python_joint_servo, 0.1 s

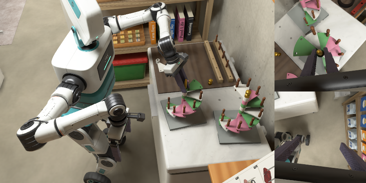R joints -7 112 29 114 -61 99 -147, 338 -380 254, 0 0 -100, 0 -100 0, 128. L joints 103 22 -88 97 -98 81 57, 535 16 203, 41 -15 -90, -34 -94 0, 23. Torso joints 360. Base. Camera 603 -910 1248, -21 62 -76, 96 26 -6
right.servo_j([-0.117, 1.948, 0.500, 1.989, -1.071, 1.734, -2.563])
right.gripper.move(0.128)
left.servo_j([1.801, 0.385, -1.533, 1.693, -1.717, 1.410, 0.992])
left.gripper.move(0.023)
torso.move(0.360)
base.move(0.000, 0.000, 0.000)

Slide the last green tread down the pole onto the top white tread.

left.gripper.move(0.036)
